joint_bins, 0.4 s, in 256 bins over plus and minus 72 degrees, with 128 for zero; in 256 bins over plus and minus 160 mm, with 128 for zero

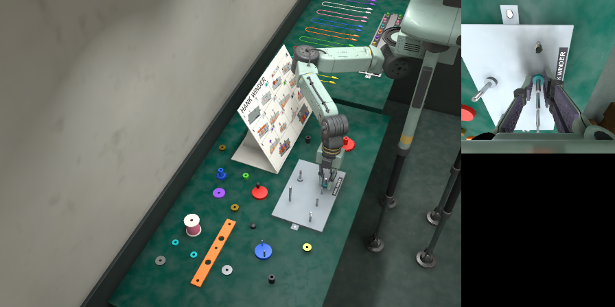R joints -29 99 -89 102 94 -85 40, 313 527 34, 0 12 -99, -100 -1 0, 19. Torso joints 602. Base. Camera 68 1628 1361, 34 -60 -73, -90 -43 -6

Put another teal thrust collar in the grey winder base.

128 128 128 128 128 128 128 71 128 128 128 128
